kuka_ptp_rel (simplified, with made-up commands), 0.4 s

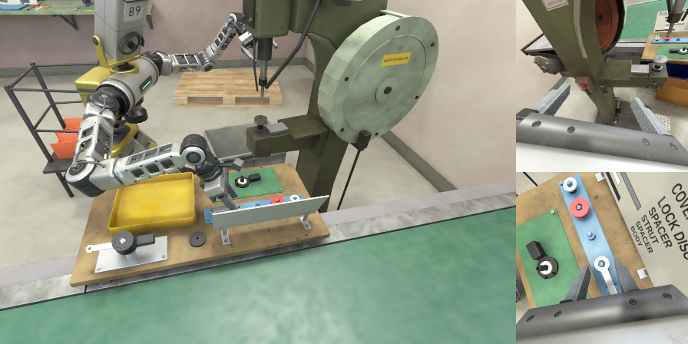R joints 62 71 -44 88 -101 82 3, 516 -455 852, 44 6 -90, 13 -99 -1, 44. L joints 71 50 -25 92 -96 79 -36, 563 257 1062, 68 -56 -48, -73 -54 -42, 110. Torso joints 237. Base. Camera 597 -983 1426, -2 76 -65, 100 6 4

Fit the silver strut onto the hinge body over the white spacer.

R: PTP_REL {A1 -1.31, A2 -1.23, A3 -0.75, A4 -1.49, A5 -0.98, A6 -2.20, A7 -0.51}
